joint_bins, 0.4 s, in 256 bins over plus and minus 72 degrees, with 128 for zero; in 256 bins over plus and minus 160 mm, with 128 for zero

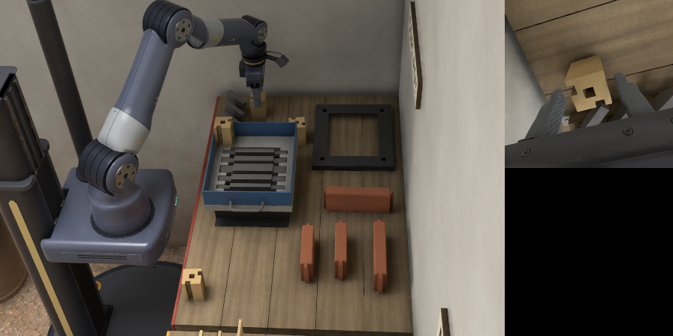R joints -57 51 67 0 62 54, 362 459 73, 0 0 -100, 4 -100 0, 62. Torso joints 410. Base. Camera 642 -1259 1465, -13 71 -69, 99 11 -8

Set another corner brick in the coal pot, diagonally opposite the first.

128 129 129 128 126 128 144 128 128 128 128
